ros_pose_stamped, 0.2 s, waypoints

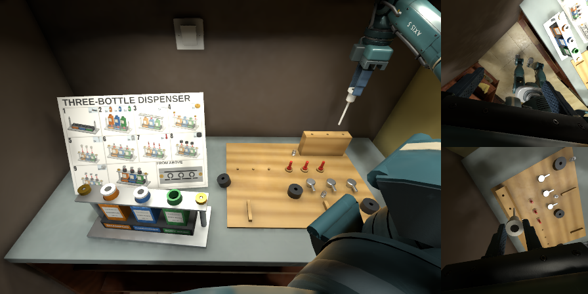R 329 -689 284, -1 -1 -100, -66 75 0, 31. L 331 253 542, 0 0 -100, 0 -100 0, 110. Base. Head -35 41. Camera 98 -49 549, 61 -43 -66, -58 -82 0
right_pose: {position: {x: 0.3293, y: -0.6891, z: 0.2843}, orientation: {x: 0.350, y: -0.937, z: 0.002, w: 0.006}}
right_gripper: {position: 0.0310}
left_pose: {position: {x: 0.3308, y: 0.2528, z: 0.5422}, orientation: {x: -1.000, y: 0.000, z: 0.000, w: 0.000}}
left_gripper: {position: 0.1100}
base: {forward: 0.0000, left: 0.0000, turn_left: 0.000}
head: {pan: -0.614, tilt: 0.721}

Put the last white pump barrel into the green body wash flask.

right_pose: {position: {x: 0.3377, y: -0.6218, z: 0.2833}, orientation: {x: 0.350, y: -0.937, z: -0.002, w: 0.005}}
right_gripper: {position: 0.0247}
left_pose: {position: {x: 0.3310, y: 0.2531, z: 0.5421}, orientation: {x: -1.000, y: 0.000, z: 0.000, w: 0.000}}
base: {forward: -0.0002, left: -0.0001, turn_left: 0.000}
head: {pan: -0.611, tilt: 0.720}
